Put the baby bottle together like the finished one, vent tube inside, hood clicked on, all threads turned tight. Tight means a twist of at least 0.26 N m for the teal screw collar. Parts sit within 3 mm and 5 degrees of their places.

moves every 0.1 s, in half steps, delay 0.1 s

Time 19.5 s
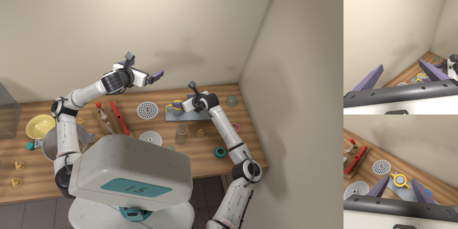C557 R516751435463574556584500555079e570714329 L478694436536553577591500458128e398708390

R497512503
R500504502500500500500
hold
hold
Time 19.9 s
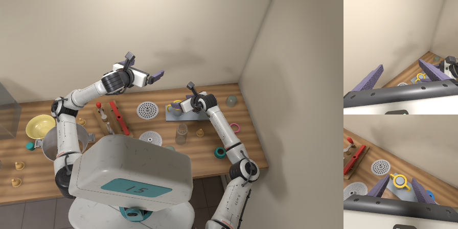C557 R515753436463574556584500555079e570715330 L478694436536553577591500458128e398708390

hold
R496520507
R492540515
R490544516
R490536514
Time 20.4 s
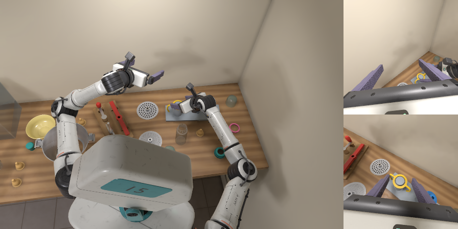C557 R514758438463574556584500555079e567717331 L478694436536553577591500458128e398708390

R493526511
R496516507
hold
R500502500
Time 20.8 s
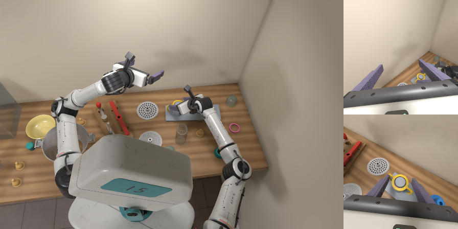C557 R513763440463574556584500555079e564719332 L478694436536553577591500458128e398708390

R500500500500500500476
hold
hold
hold
hold
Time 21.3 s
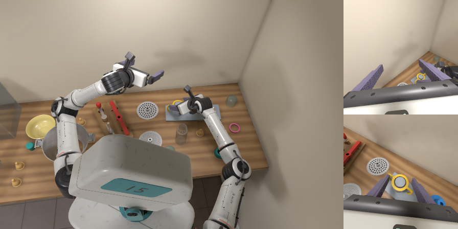C557 R513763440463574556584500555059e564719332 L478694436536553577591500458128e398708390

hold
R500496500
R500476500
R500452498
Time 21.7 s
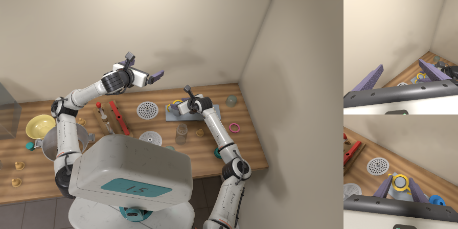C557 R513761440463574556584500555058e564718332 L478694436536553577591500458128e398708390

R501432488500504500500
R503426474500508500500
R508438446500516500500
R510458420500522500500
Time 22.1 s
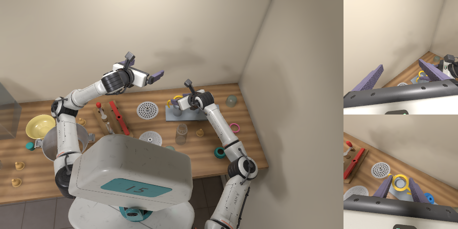C557 R514747433468574559587500548058e572711329 L478694436536553577591500457128e398708390

R510472405498526500500
R510478404498528500500
R511480402498528500500
R512484404498528501500
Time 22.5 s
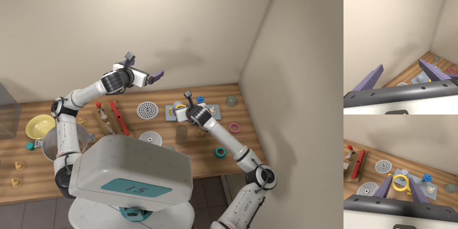C557 R516741412481574565596499529058e584708320 L478694436536553577590500457128e398708390

R510500420498524501500
R507520442498516500500
R504528468498508500500
R501526488498504500500
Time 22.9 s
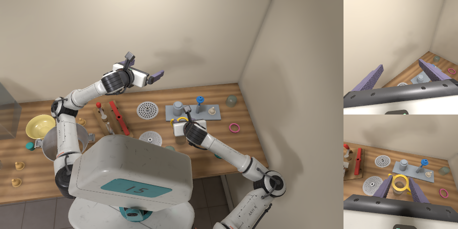C557 R518743399489574567599500516058e588709316 L478694436536553577591500457128e398708390

hold
hold
R500502500
hold
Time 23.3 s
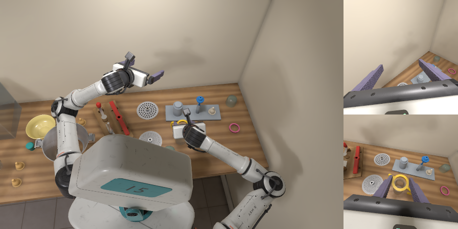C557 R518745398490574566599500516058e588710316 L478694436536553577591500458128e398708390

hold
hold
R500508502
R500516502
R500520502
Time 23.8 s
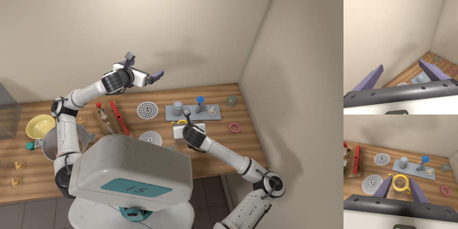C557 R518746399490574566599500516058e588711316 L478694436536553577591500458128e398708390

R500520500
R500520500
R500520500
R502518500e503502497
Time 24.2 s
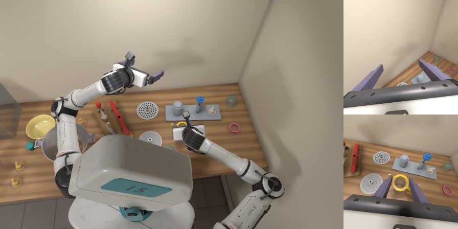C557 R518751399490574566599500516058e588713315 L478694436536553577591500458128e398708390

R500518500
R500514500
R500510500
R500506500
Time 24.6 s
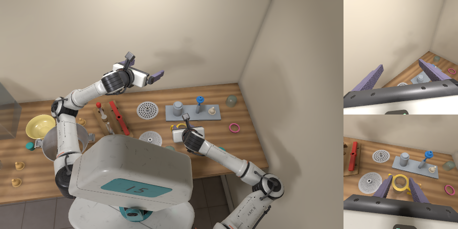C557 R518754399490574566599500516058e588714315 L478694436536553577591500458128e398708390

hold
hold
R500502500500500500518 L523514500498502501460
L548532500495504503460
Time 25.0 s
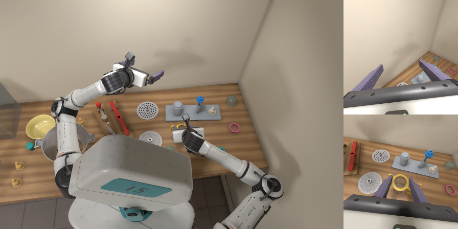C557 R518755399490574566599500516058e588714315 L479694436536553577590500457128e399708390

L568546501492508506460
L582554500490510506500
L589558498490510506460
R500496498 L589560498490510506460
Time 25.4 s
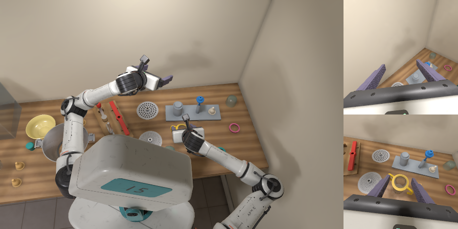C557 R518755399490574566599500516076e588714315 L495705436538560571588501452090e412711393

R502476490 L589558498490510506462
R507454481 L589558498490510506500
R521440481500502500500 L589558498490512506500
R543438486502506500500 L589558498490512506500
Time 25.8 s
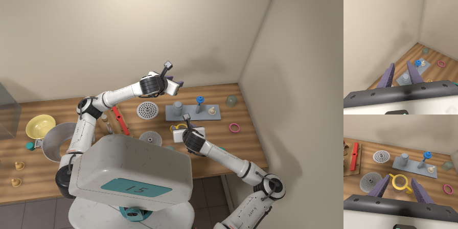C557 R519748396490574566599500515076e590710313 L515718436540567563584501445044e426714393

R570452501504512501500 L589558498491510504500
R593472517506516500500 L585558499491510504500
R603490526506518500500 L571558504493508504500
R603500526506518500500 L554552508495506503500
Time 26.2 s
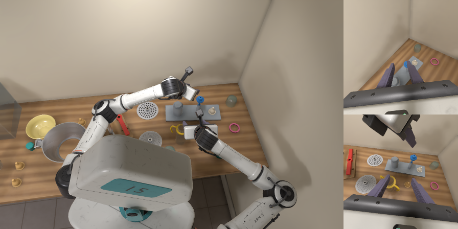C557 R536739397496572570600500506076e597708304 L534731435541573554579500439044e441716391

R603510524507518498500e523506458 L531540508
R601522524509518498500e521510458 L513526505
R595536522508516500500 L505512503
R592546521506516500500 L501504502
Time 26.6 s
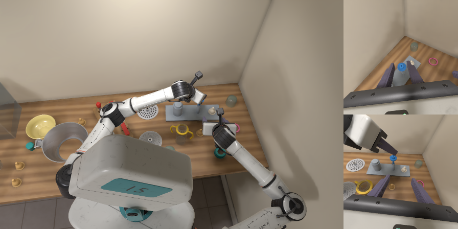C557 R558743403506568573600499492076e601711295 L540739437542574552578500437044e444718390

R586558520506516500500
R578566520506514500500
R574568519504512499500
R572566516504512499500
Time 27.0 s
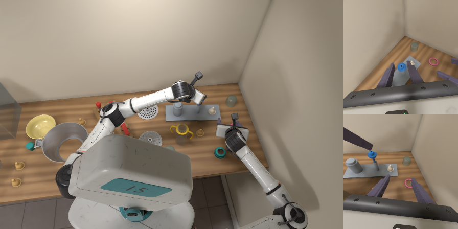C557 R577756407514565575598500481076e602718290 L540740437542574552578500437044e443718390

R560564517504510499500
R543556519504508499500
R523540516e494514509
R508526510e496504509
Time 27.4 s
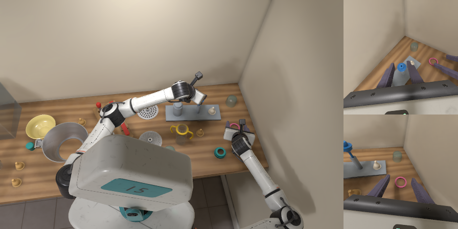C557 R589769411520563575597500475076e601724290 L540740437542574552578500437044e443718390

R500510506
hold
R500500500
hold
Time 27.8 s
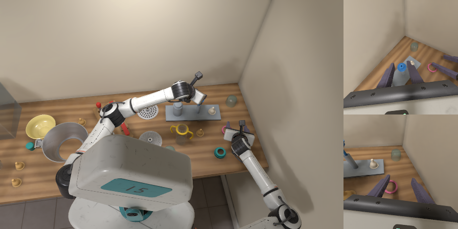C557 R589772412520563575597500475076e601724291 L540739437542574552578500437044e443718390

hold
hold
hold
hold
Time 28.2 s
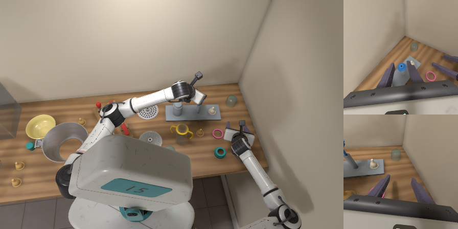C557 R589772412520563575597500475076e601724291 L540740437542574552578500437044e443718390

R487480493
R473460485
R451456475498502501500
R436470467
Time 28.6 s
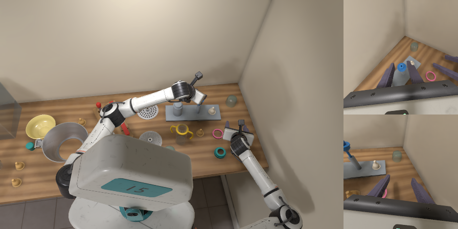C557 R585766410520563575597500474076e601722290 L540739437542574552578500437044e443718390

R446506476498500500500
R463540491
R481544501
R496528507 L500500500
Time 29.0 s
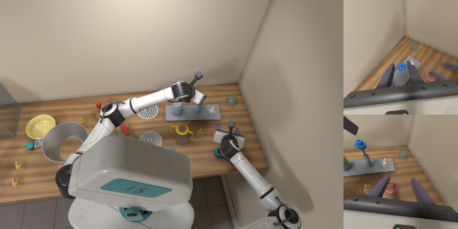C557 R574769406520564574597500474076e600726292 L540740437542574552578500437044e443718390

R501514504
hold
hold
R500500500
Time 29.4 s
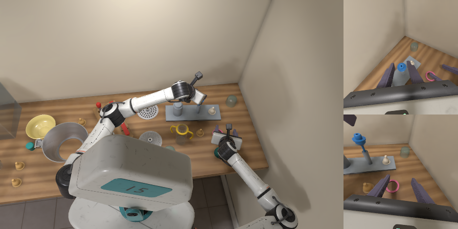C557 R574772407520564574597500474076e599726292 L540739437542574552578500437044e443718390

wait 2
R491494494500494500500
R483488487500486500500
R476484481498480501500e513480481
R470484480498478501500e516474477
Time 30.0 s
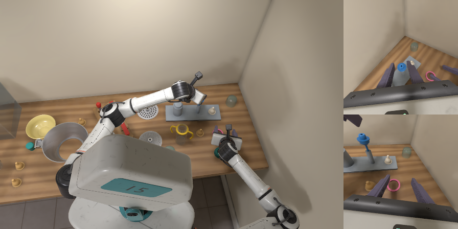C557 R572770405515564576598500481076e601724289 L540739437542574552578500437044e443718390

R474496487500480500500
R480510497500484500500
R489518501
R499516506
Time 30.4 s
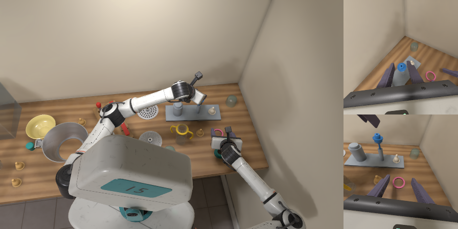C557 R567770403504564576600500494076e602723287 L540739437542574552578500437044e443718390

R501510504
hold
R500500500
hold
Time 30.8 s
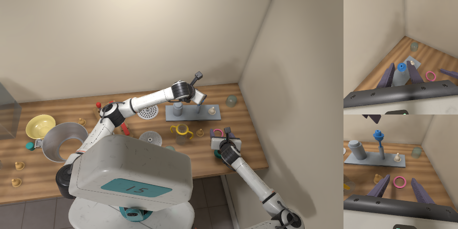C557 R567772403504564576600500494076e602724287 L540739437542574552578500437044e443718390

hold
R499518510
R499538518500498500500
R501544521
R501536519500500500500
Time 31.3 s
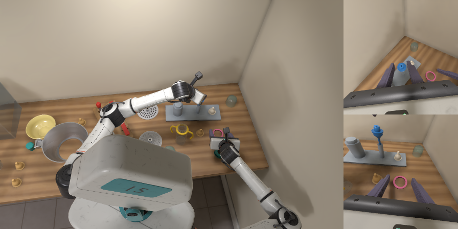C557 R567778407504565576600500495076e600727289 L540740437542574552578500437044e443718390

R499526512
R500514508
R499506504
hold
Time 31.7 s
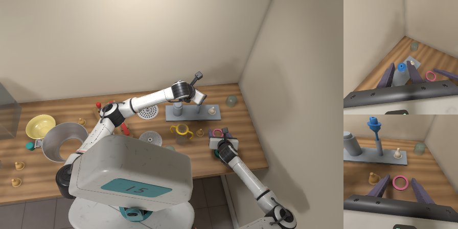C557 R567782409504565576600500495076e599729291 L540739437542574552578500437044e443718390

hold
R500500500500500500476
hold
hold
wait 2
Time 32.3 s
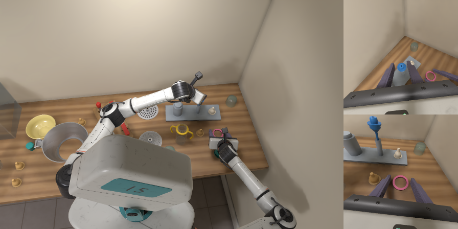C557 R567782409504565576600500495055e599729291 L540739437542574552578500437044e443718390

hold
R500496500
R500476500
R500450500
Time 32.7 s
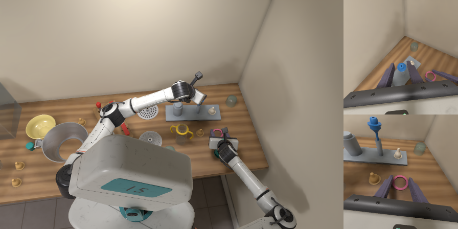C557 R567780409504565576600500495055e599728291 L540740437542574552578500437044e443718390

R492428498500498500500e509464504
R483416496500496500500e511454505
R467412494500492500500
R453412490500488500500
